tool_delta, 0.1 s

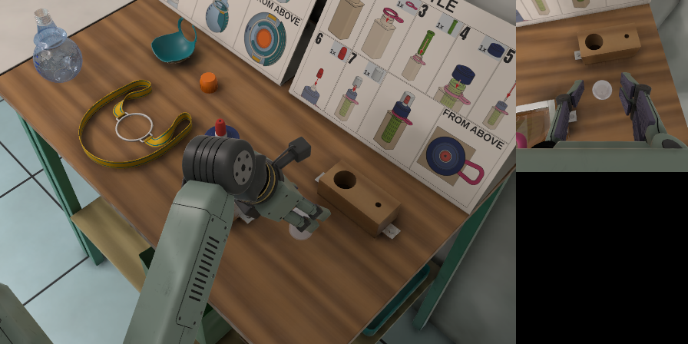R 67 780 521, 47 82 32, 56 0 -83, 60. Camera 863, 0 80 60, 100 0 0

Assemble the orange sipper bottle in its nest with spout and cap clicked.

R494500509500500500492
